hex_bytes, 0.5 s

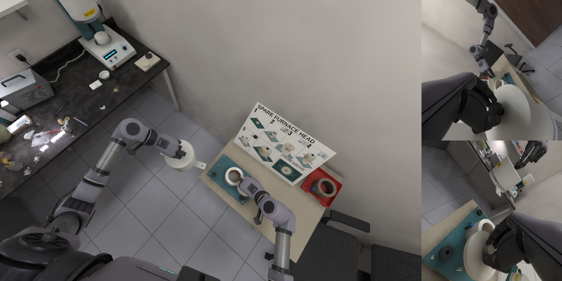R 177 831 80, 19 96 23, -76 0 65, 16, tips 15 29 124, 22 60 125, 5 61 125, -12 43 55, -28 40 51. L -148 695 216, 25 95 20, -85 12 51, 23, tips 14 -27 124, 22 -66 126, 5 -65 125, -12 -43 55, -28 -40 51. Base. Camera 1781, 0 93 36, 100 0 0

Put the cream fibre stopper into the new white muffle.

7AAB5F82E7DD80F7A9FC1800800800800800800800800800800800800800800800800800800800800800EA7800800800800800800800800800800800800800800800800800800
